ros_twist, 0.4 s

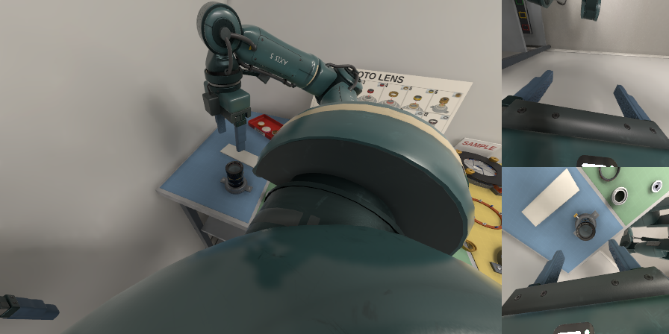R 295 -328 1051, 0 0 -100, -93 38 0, 80. L 347 152 958, 1 1 -100, 0 100 1, 110. Base. Head -58 47. Camera 72 -67 1304, 36 -58 -73, -85 -53 0

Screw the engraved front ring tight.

finished: true
